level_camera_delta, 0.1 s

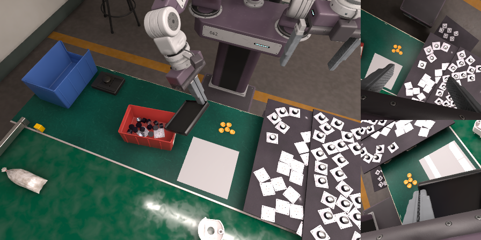R 70 567 404, 42 88 -20, -58 9 -81, 2. L 326 404 405, 0 100 0, 99 0 -11, 110. Camera 766, 1 87 50, 100 -1 0

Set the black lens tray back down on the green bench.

R506505510503482506498
